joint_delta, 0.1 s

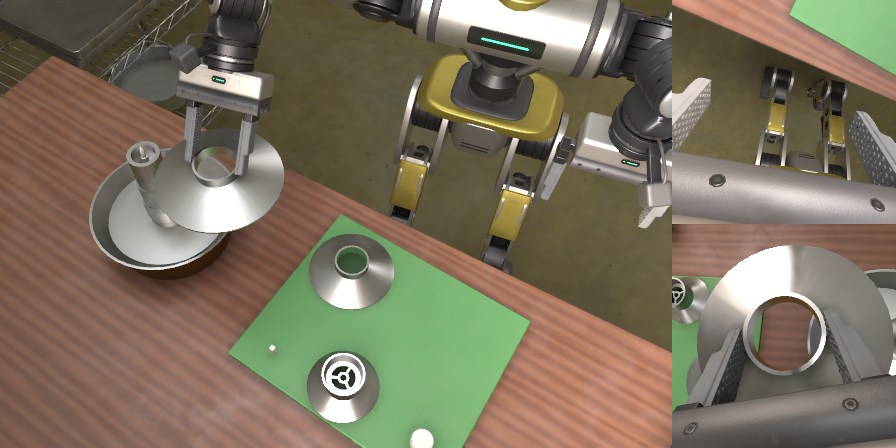R joints 140 68 -115 112 -89 75 40, 481 -312 1129, 61 2 -79, 5 -100 0, 61. L joints 127 42 -94 101 -58 105 -118, 383 168 1138, 0 0 -100, 0 -100 0, 110. Torso joints 369. Base. Camera 893 12 1745, -51 -19 -84, -35 94 0

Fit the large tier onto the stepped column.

R527549505456503540435491 L501499500499500501500500 B500500500
